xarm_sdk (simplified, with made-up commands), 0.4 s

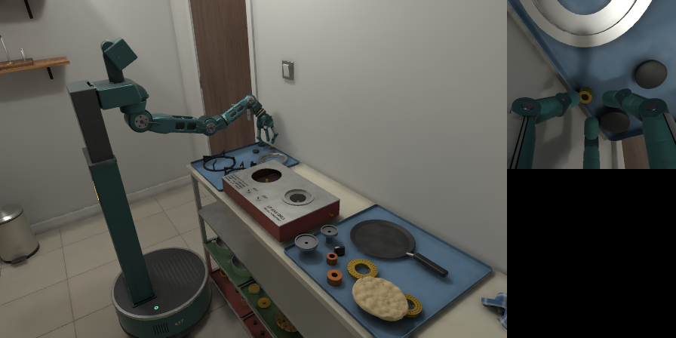R 726 -49 58, 14 0 -99, -50 86 -7, 32, tips 0 -25 152, 21 12 152, -21 12 152. Base. Camera -194 -1537 789, 43 78 -46, 86 -51 -7
arm.set_servo_cartesian([726.2, -48.9, 58.1, -176.0, 7.0, -149.5])
arm.set_gripper_position(182)
arm.move_thumb(0.0, -24.6, 152.5)
arm.move_index(20.6, 11.9, 152.4)
arm.move_middle(-20.9, 12.1, 152.1)
base.move(0.0, 0.0, 0.0)

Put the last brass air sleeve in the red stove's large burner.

arm.set_servo_cartesian([730.3, -47.5, 52.1, -176.0, 7.0, -150.0])
arm.set_gripper_position(188)
arm.move_thumb(0.0, -25.3, 152.9)
arm.move_index(21.2, 11.9, 152.6)
arm.move_middle(-21.2, 12.5, 152.2)
